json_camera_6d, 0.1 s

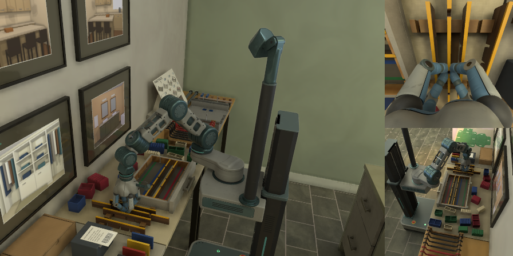R -289 354 1419, -7 91 41, -86 15 -48, 7, tips 0 -13 156, 13 0 156, 0 13 156, -13 0 156. Base. Camera 1749, 7 -91 -41
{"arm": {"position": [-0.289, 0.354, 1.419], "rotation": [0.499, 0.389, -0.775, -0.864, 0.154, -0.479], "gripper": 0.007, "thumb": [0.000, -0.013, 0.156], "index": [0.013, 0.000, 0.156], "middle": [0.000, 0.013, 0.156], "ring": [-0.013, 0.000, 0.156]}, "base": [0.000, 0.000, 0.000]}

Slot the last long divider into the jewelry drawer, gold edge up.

{"arm": {"position": [-0.288, 0.348, 1.416], "rotation": [0.498, 0.389, -0.775, -0.864, 0.154, -0.479], "gripper": 0.000, "thumb": [0.000, 0.011, 0.140], "index": [-0.021, 0.000, 0.130], "middle": [0.000, -0.024, 0.128], "ring": [0.021, 0.000, 0.130]}, "base": [0.000, 0.000, 0.000]}
